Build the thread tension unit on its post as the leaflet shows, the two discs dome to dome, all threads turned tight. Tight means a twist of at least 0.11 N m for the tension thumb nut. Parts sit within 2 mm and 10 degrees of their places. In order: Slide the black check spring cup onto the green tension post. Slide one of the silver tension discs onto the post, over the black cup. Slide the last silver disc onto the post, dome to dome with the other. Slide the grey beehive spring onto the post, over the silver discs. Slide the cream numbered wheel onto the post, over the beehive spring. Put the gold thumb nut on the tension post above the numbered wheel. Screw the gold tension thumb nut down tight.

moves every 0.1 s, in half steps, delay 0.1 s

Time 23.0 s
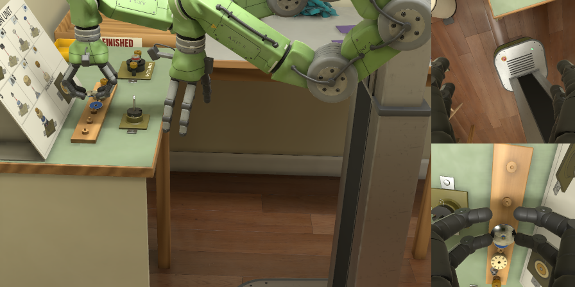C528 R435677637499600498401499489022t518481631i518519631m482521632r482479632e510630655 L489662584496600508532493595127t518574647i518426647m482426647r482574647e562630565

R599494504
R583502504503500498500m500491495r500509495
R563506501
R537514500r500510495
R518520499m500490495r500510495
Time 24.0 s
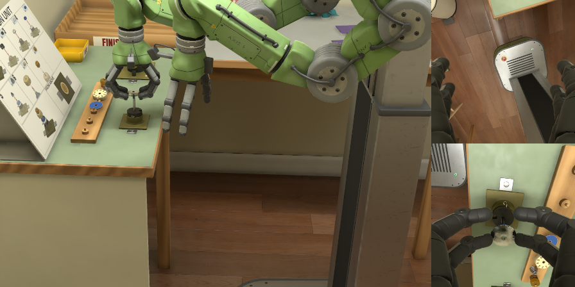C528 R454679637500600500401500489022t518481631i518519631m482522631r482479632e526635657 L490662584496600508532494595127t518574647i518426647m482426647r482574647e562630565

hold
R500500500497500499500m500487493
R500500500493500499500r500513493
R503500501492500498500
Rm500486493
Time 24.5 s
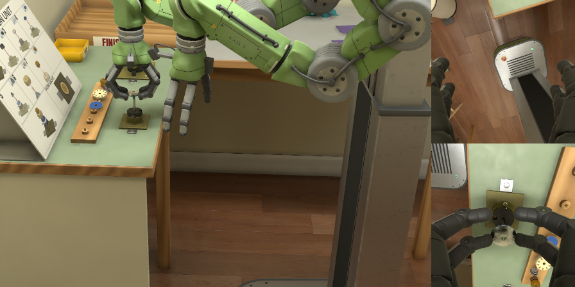C528 R454679637501600497401500489022t518481631i518519631m482522631r482479631e526635658 L490662584496600508532494595127t518574647i518426647m482426647r482574647e561630565

R503502501r500514493
R502504499r500515492
R500504500m500485492
R500504500
Rm500484492
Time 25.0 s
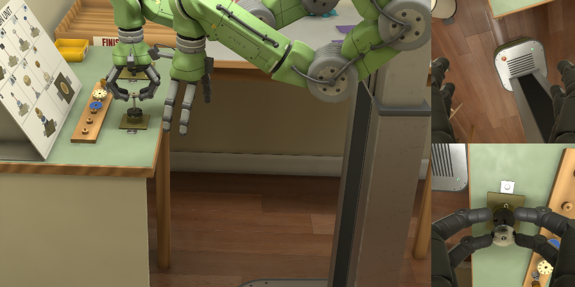C528 R454680637502600496401501489022t518481631i518519631m482522631r482479631e526636658 L490662584496600508532494595127t518574647i518426647m482426647r482574647e562630565

R503502501r500516491
Rm500483492
Rm500483491r500517491
hold
Rm500482491
R502498499r500518490
Rm500481490
hold
Rr500519490
Rm500480490
Rr500520489
Rm500480489
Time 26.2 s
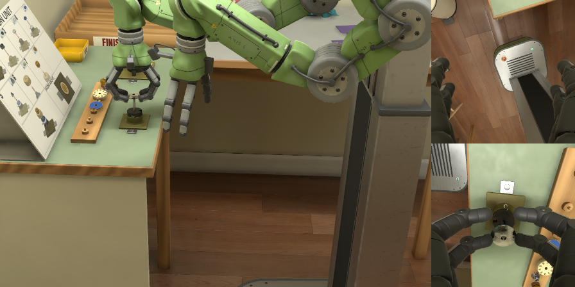C528 R454681637502600496401501489022t518481631i518519631m482521631r482479631e526636658 L490662584496600508532494595127t518574647i518426647m482426647r482574647e562630565

R503504498m500479489
R503508498
R503508498m500479488r500521488
R502504496m500478488
R501502497
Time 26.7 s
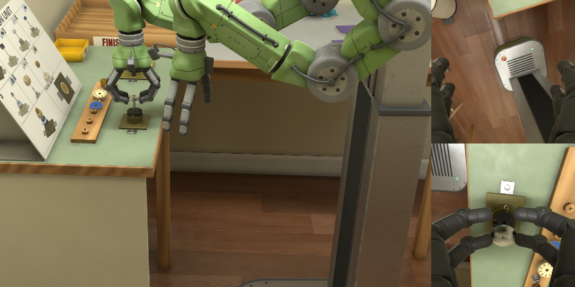C528 R455682637502600496401501489022t518481631i518519631m482522631r482479631e526637658 L490662584496600508532494595127t518574647i518426647m482426647r482574647e562630565

R502500499r500522488
R501500502m500477487r500522487
R502500503
R504500502r500523487
R506500499
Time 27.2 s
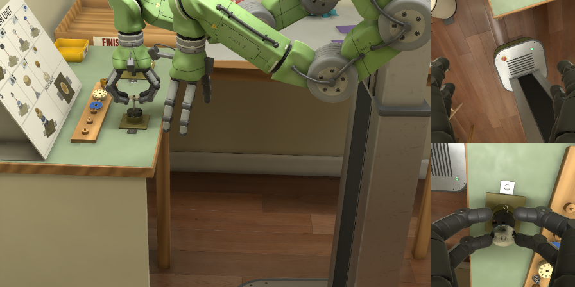C528 R455682638502600496401501489022t518481631i518519631m482521631r482479631e527637658 L490662584496600508532494595127t518574647i518426647m482426647r482574647e562630565

R503500498m500476486r500523486
R501502497r500523486
Rm500475485r500524486
hold
hold
R502508499m500474484r500525485
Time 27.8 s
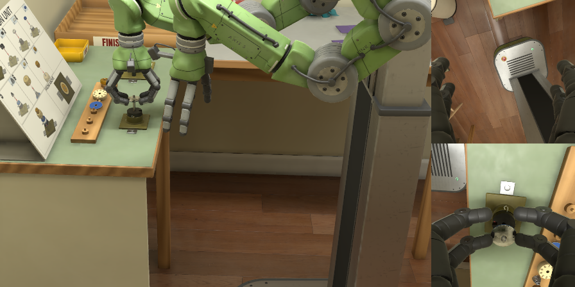C528 R455683637501600496401501489022t518481631i518519631m482522631r482479631e526637658 L490662584496600508532494595127t518574647i518426647m482426647r482574647e562630565

R502518499
R502522499
R503522498
R502522499m500473483r500526484
R502520499t500496500i500503500m500476484r500523485
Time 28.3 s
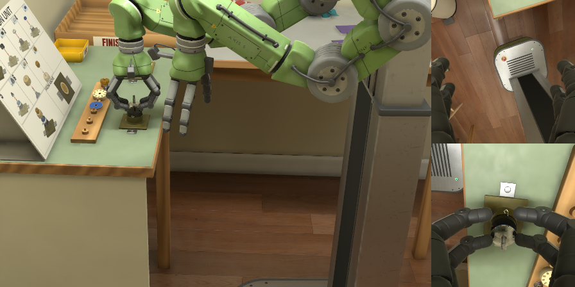C528 R455688637502600496401501489022t518481631i518519631m482522631r482479631e527640658 L490662584496600508532494595127t518574647i518426647m482426647r482574647e562630565

R502512499t500491500i500509500m500481486r500517487
Ri500508500m500483486r500516487
Rm500484487r500515488
Rm500485488r500514489
Rm500486490r500513491
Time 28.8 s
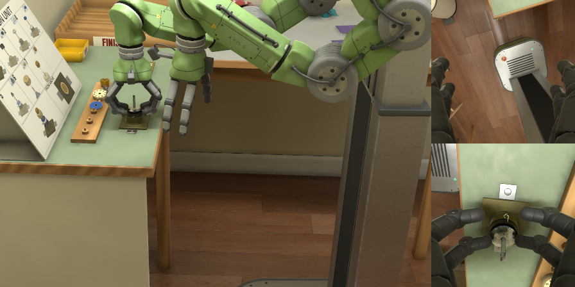C528 R454690637502600496401501489039t518472631i518527631m482522628r482478629e527641658 L490662584496600508532494595127t518574647i518426647m482426647r482574647e562630565

Rm500487491r500512492
Rm500488492
Rm500489494r500511494
Rm500490495r500510495
Rm500491496r500509496
Rm500492497r500508497
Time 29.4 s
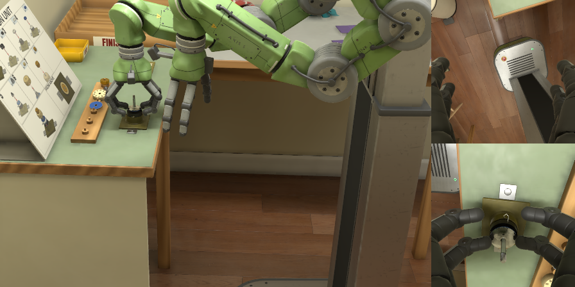C528 R455690637502600496401501489040t518472631i518528631m482522627r482478627e527641658 L490662584496600508532494595127t518574647i518426647m482426647r482574647e562630565

Rm500493498r500507498
Rm500494498r500506498
Rm500495499r500505499
Rm500496499r500503499
Rm500498500r500502500
Rm500499500r500501500
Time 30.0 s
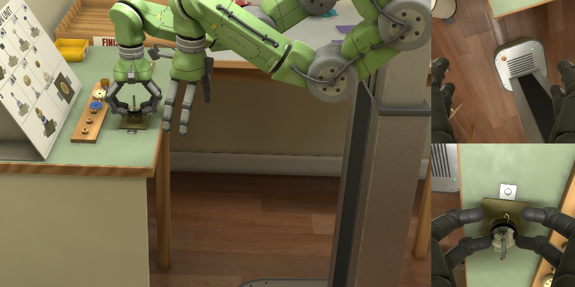C528 R455690637502600496401501489040t518472631i518528631m482522628r482478628e527641658 L490662584496600508532494595127t518574647i518426647m482426647r482574647e562630565

Rm500500501r500500501
Rm500501501r500499501
Rm500503502r500497502
Rm500505502r500495502
Rm500505501r500495501
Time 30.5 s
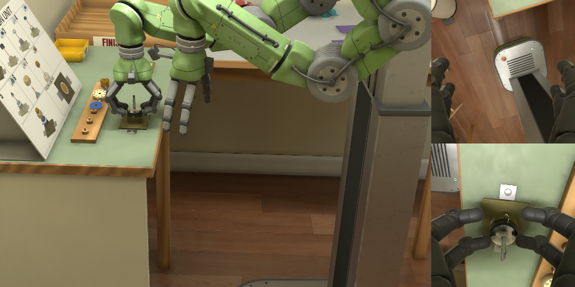C528 R455690637502600496401501489040t518472631i518528631m482523630r482476630e527641658 L490662584496600508532494595127t518574647i518426647m482426647r482574647e562630565

hold
Rm500502500
hold
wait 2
R503480501
R503456501
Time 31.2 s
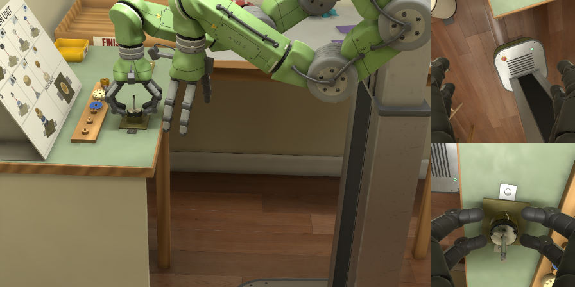C528 R455690637502600496401501489040t518472631i518528631m482528630r482472630e527640658 L490662584496600508532494595127t518574647i518426647m482426647r482574647e562630565

R498430504e490460499 Le500502500
R490418510504502500500
R462436531516506500500
R436472553529512498500
R420500566534514499500
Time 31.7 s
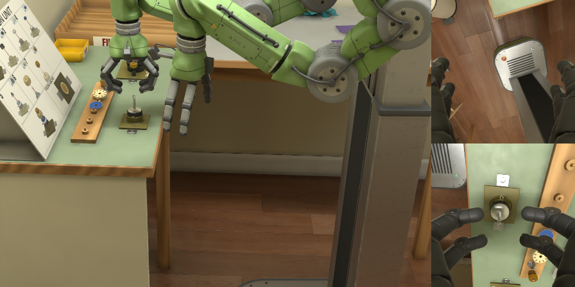C528 R447674644502600506400502494040t518472631i518528631m482528630r482472630e519630656 L490662584496600508532494595127t518574647i518426647m482426647r482574647e561630565

R419518567535514501500
R429540561529510502500
R442554551522508502500
R460552539515504503500
R473538525511502503500
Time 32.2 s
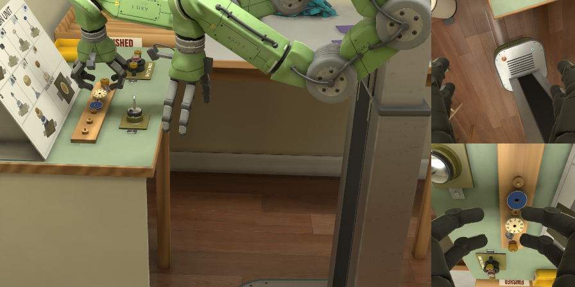C528 R430683658504596528400504503040t518472631i518528631m482528630r482472630e503629655 L489662584496600508532494595127t518574647i518426647m482426647r482574647e562630565

R488522511
R498506504502500503500
hold
hold
R501510502
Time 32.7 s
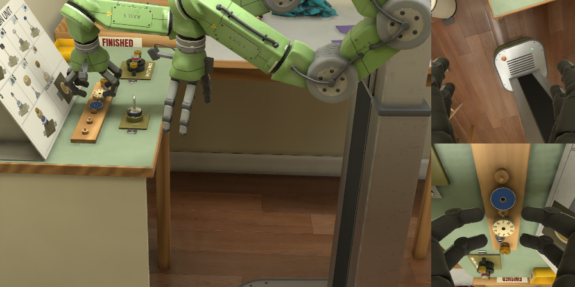C528 R428686660503595531400502504040t518472631i518528631m482528630r482472630e502630655 L490662584496600508532494595127t518574647i518426647m482426647r482574647e562630565

R500522504
R501526506
R501522506
R502520503500500500500
R502516503
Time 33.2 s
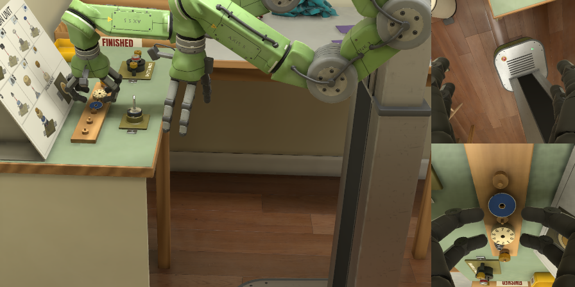C528 R427692661503595531400502504040t518472631i518528631m482528630r482472630e501632655 L489662584496600508532494595127t518574647i518426647m482426647r482574647e562630565

R504510502
hold
hold
Rt500504500i500497500m500497500r500503500
Rt500506500i500495500m500495500r500505500
